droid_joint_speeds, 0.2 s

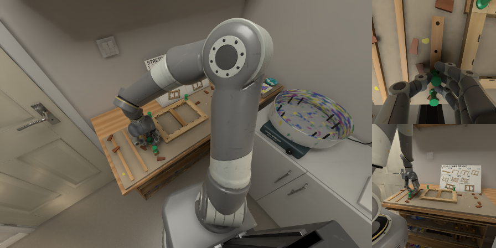R joints 28 22 61 122 -45 60 108, 451 171 62, 2 -6 -100, 28 -96 6, 10, tips 0 -15 175, 30 10 176, 0 19 179, -30 12 177. Torso joints 707. Camera 11 130 690, 59 -22 -78, -35 -94 0

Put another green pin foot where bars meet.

[0.04, -0.05, 0.04, -0.02, 0.05, 0.05, -0.07, 1.00, 0.000, 0.000, 0.000, 0.000, 0.000, 0.000, 0.000, 0.000, 0.000, 0.000, 0.000, 0.000, 0.000]
